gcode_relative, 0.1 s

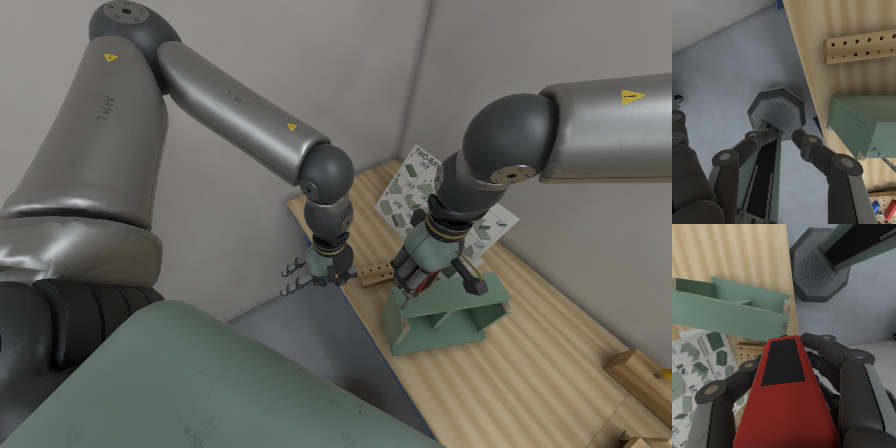R 395 -12 349, -1 0 -100, -78 62 1, 36, tips 0 -25 144, 23 27 146, 0 29 145, -23 10 143. L 351 156 259, 0 0 -100, 50 -86 -1, 16, tips 0 18 145, 23 -103 129, 0 -16 147, -23 -102 129. Base. Camera 125 34 776, 57 27 -77, 43 -90 0

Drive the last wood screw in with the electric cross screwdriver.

T1 G91 G1 X0.3 Y0.3 Z-3.0 A0.0 B0.0 C0.0 S20.4
T2 G91 G1 X0.0 Y0.0 Z0.0 A0.0 B0.0 C0.0 S16.0
